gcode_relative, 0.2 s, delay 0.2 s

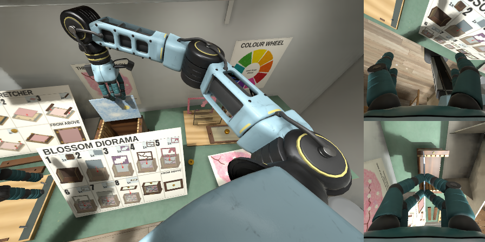R 561 -76 1084, -3 1 -100, -89 46 3, 0, tips 19 -5 129, 19 6 130, -19 6 130, -19 -5 130. L 338 218 1125, 0 0 -100, 0 -100 0, 112, tips 19 66 131, 19 -66 131, -19 -66 131, -19 66 131. Base. Head -36 51. Camera 116 -43 1402, 51 -38 -77, -59 -80 0

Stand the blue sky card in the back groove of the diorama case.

T1 G91 G1 X0.5 Y0.4 Z-0.6
T1 M100 (thumb) 0.0 -0.1 1.0
